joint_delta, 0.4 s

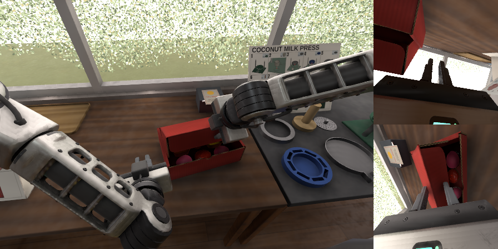R joints 107 56 -122 132 -129 65 -4, 431 -206 157, 53 0 -85, -85 -1 -53, 39. L joints 93 -1 -131 124 -156 105 143, 394 19 131, 91 2 -42, -4 100 -3, 15. Torso joints 373. Base. Head -16 44. Camera 118 -23 511, 69 -20 -69, -28 -96 0

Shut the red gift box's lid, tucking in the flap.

R374524479560226538632505 L501500502501502501499500 T499 B500500500
